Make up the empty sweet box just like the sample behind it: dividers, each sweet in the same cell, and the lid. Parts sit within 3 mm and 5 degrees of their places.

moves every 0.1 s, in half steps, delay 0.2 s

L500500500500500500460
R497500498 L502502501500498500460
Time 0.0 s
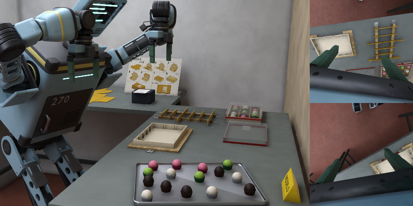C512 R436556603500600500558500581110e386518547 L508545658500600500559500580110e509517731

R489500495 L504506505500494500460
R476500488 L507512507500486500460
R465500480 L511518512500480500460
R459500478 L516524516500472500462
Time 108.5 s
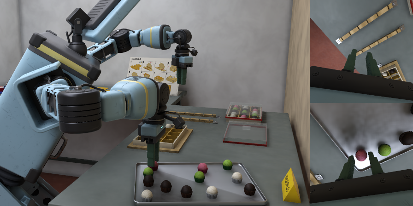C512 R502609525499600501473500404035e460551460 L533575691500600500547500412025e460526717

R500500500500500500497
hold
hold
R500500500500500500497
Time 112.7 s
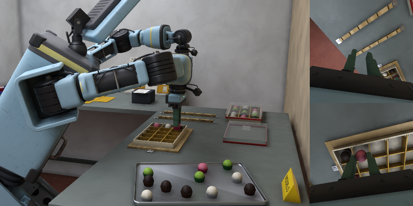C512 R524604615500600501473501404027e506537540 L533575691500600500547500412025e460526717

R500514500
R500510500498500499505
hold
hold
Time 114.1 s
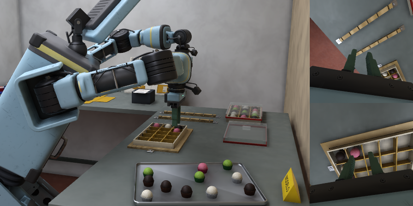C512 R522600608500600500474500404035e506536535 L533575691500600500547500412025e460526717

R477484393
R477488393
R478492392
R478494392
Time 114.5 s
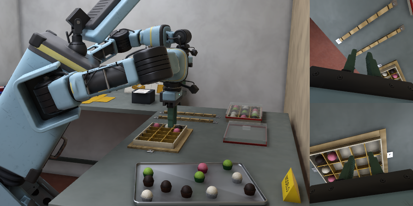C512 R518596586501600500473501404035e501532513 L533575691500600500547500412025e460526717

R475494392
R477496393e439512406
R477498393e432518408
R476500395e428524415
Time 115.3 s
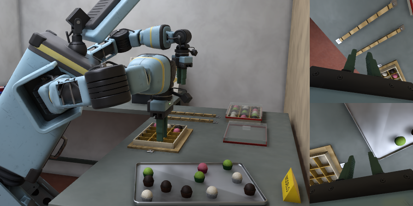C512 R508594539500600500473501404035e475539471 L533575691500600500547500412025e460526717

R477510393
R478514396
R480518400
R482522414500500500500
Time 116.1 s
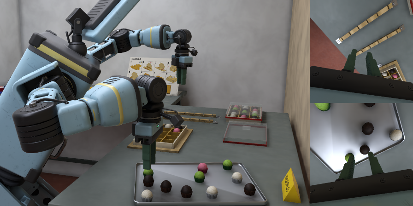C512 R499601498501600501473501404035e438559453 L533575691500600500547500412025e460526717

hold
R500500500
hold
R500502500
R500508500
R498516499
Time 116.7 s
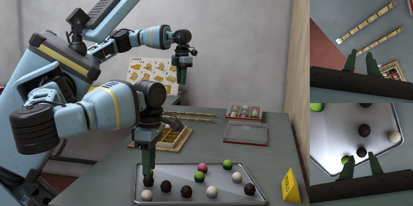C512 R499603497501600500473500404035e436560453 L533575691500600500547500412025e460526717

R498522499499500502500
R498524499
R500518500
R500512500
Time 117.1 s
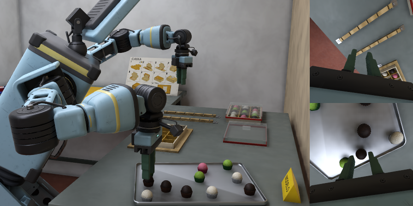C512 R499607497500600500473500404035e436560453 L533575691500600500547500412025e460526717

hold
hold
R500500500500500500497
R500500500500500500496
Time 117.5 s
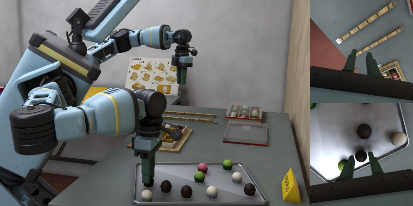C512 R499609497500600500473500404035e436561453 L533575691500600500547500412025e460526717

hold
R500500500500500500497
hold
R500500500500500500497
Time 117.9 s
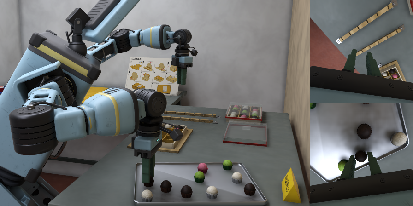C512 R499609497500600500473500404028e436561453 L533575691500600500547500412025e460526717

hold
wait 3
R500488500
R500476503
R501460513
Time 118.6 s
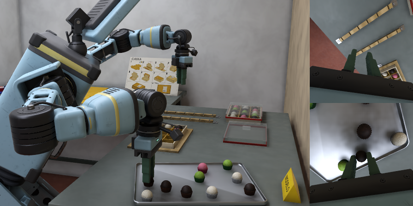C512 R499609497500600500473500404027e436561453 L533575691500600500547500412025e460526717

R503450527
R507452556
R510464583
R511474598
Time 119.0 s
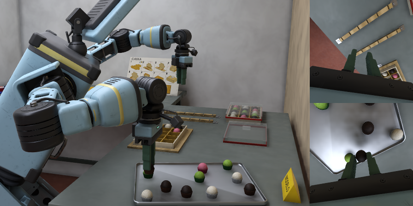C512 R499600501500600500473500404027e439559453 L533575691500600500547500412025e460526717

R512482604e586456531
R512486604e587452539
R512488601e586454548
R511490603e586456558
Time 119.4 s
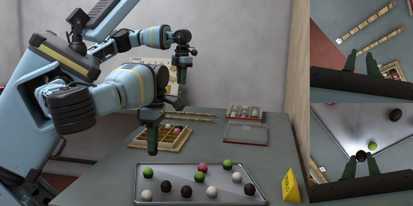C512 R502595523500600500473500404027e456550459 L533575691500600500547500412025e460526717

R512490604e583460563
R512492604e578462570
R514494602e574468576
R514496602e568468584
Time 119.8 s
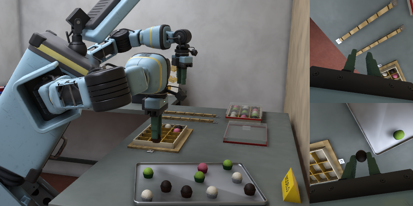C512 R504593545499600500473499404027e475541471 L533575691500600500547500412025e460526717

R511498603
R511498603
R512500604
R512502604
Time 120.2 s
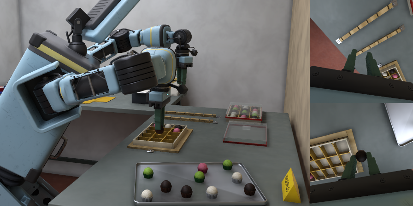C512 R507592568499600500473499404027e490534490 L533575691500600500547500412025e460526717

R512504604e534486597
R512506604
R511508603501500498500
R510512600
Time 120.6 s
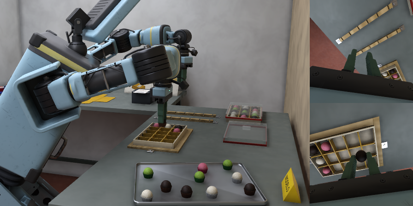C512 R509592591499600500473499404027e500531511 L533575691500600500547500412025e460526717

R512516594
R511522579
R507526559
R504526532
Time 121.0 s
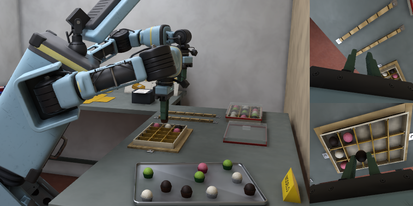C512 R511595612499600500474500404027e505532533 L533575691500600500547500412025e460526717

R502522511
R502512501
R500504500
hold
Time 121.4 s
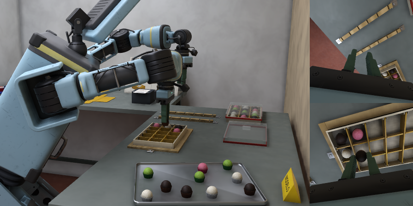C512 R512601618499600500473500404027e505536542 L533575691500600500547500412025e460526717

hold
R500506497
R500512497
R498522499
R498528499
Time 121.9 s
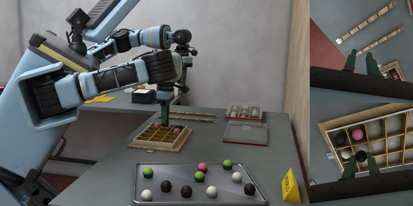C512 R512602618500600500473500404027e506536541 L533575691500600500547500412025e460526717

R498526499
R500520500
R500514500
R500510500500500500504
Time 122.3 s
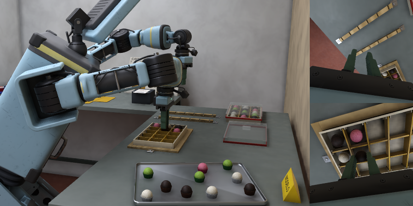C512 R512607618500600500473500404027e506539542 L533575691500600500547500412025e460526717

hold
hold
hold
R500490500
R502478497
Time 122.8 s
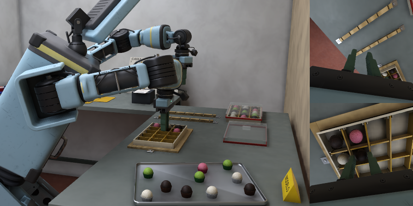C512 R512609618500600500473500404031e506540542 L533575691500600500547500412025e460526717

R509464484
R519458467500500500504
R530462443e494476439
R540472423e493484427
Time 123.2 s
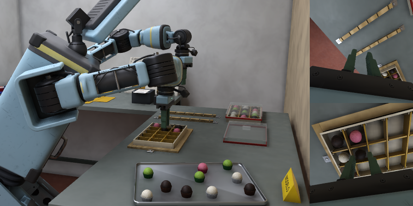C512 R513604617500600500474500404031e506538540 L533575691500600500547500412025e460526717

R547480413e492494421
R549486410e489500421
R550488408500500500500e486504422
R547492408e485506428
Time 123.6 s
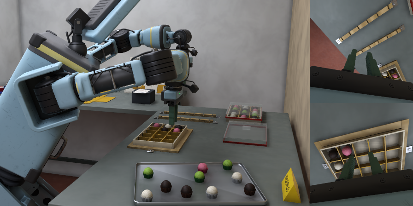C512 R521598601500600501473501404035e505535526 L533575691500600500547500412025e460526717

R547494408e483504437
R549496410
R550496408
R550500408
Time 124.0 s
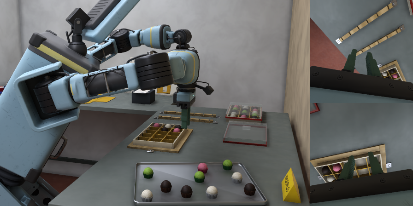C512 R531596581500600501474501404035e501536510 L533575691500600500547500412025e460526717

R547502408
R547504408
R550506408
R549508410e483510469
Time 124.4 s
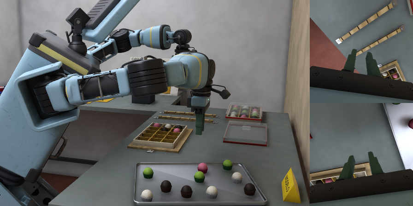C512 R542595561500600501474501404035e497538498 L533575691500600500547500412025e460526717

R548512411e487508476
R546516417e489512480
R537520430e495516487
R528522446e495514489
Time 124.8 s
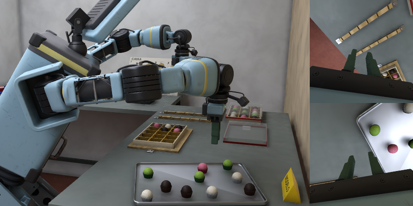C512 R553597542500600501473501404035e494541491 L533575691500600500547500412025e460526717

R517524468e500508497
R509520487e502504501
Re500510497
hold
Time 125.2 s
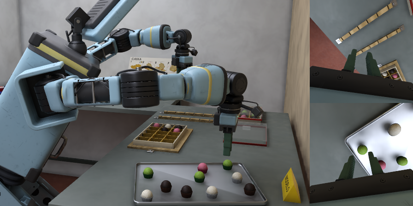C512 R559602529500600501473501404035e493544489 L533575691500600500547500412025e460526717

hold
hold
R500506500
R500510500
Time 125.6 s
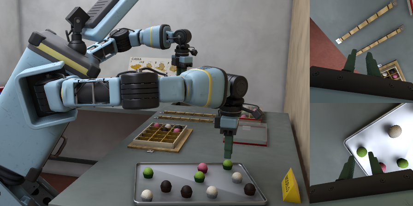C512 R560603529500600500473500404035e493545489 L533575691500600500547500412025e460526717

R498518499
R498522499
R500522500
R500516500
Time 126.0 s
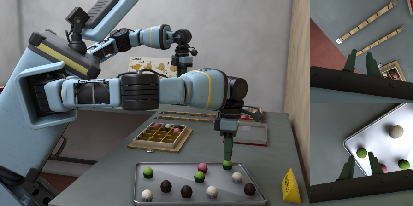C512 R560605529500600500473500404035e493546489 L533575691500600500547500412025e460526717

R500512500
R500508500
hold
hold
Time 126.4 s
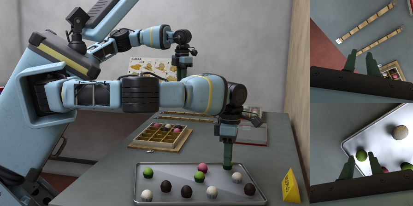C512 R559609529500600500473500404035e493548489 L533575691500600500547500412025e460526717

R500500500500500500497
R500500500500500500496
hold
R500500500500500500497
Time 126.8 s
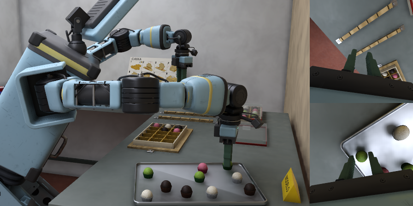C512 R559610529500600500473500404034e493548489 L533575691500600500547500412025e460526717

hold
hold
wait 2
R500488500
R499476502
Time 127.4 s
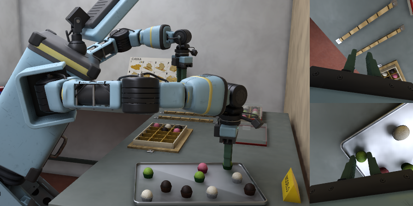C512 R559610529500600500473500404028e493548489 L533575691500600500547500412025e460526717

R494460508
R485450521
R469452547e500470507
R457464572
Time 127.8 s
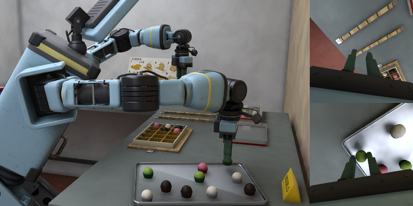C512 R559605530500600500473500404028e493546489 L533575691500600500547500412025e460526717

R449474584
R446480587
R445486586
R445488586
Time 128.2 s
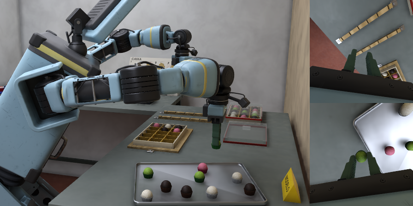C512 R550596544500600500473500404028e493541491 L533575691500600500548500412025e460526717

R446490587e517480539
R445492589e516476543
R443494587
R443496587
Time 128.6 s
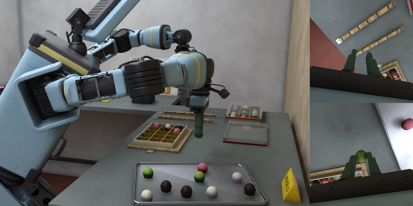C512 R538594562500600500473500404028e496537497 L533575691500600500547500412025e460526717

R445496589
R446498587
R446500587
R445502589e514488574
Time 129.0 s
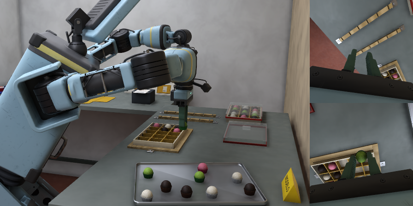C512 R526593581500600500473500404028e500534508 L533575691500600500547500412025e460526717

R443504587e510486576
R445506586e506486578
R447510585e505496579
R451514580e504504578
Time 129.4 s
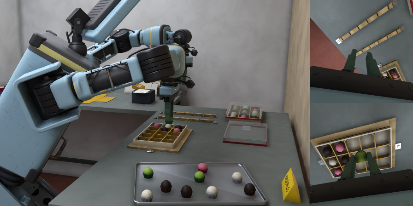C512 R514593601500600500473500404028e503531524 L533575691500600500547500412025e460526717

R458520566e501506564
R467526550
R483526527
R495522511
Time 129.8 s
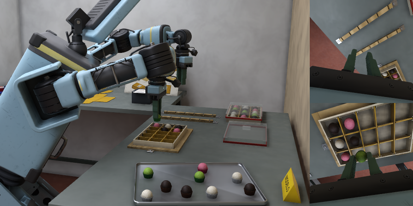C512 R503596618500600500474500404028e504531541 L533575691500600500547500412025e460526717

R500512500
hold
R500500500
hold
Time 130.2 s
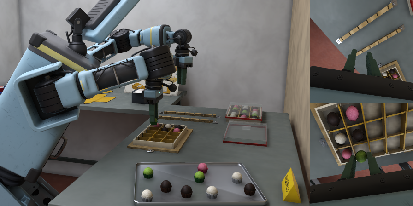C512 R501601621500600501473500404028e504533545 L533575691500600500547500412025e460526717

hold
hold
R501506498
R500514497
R500522497
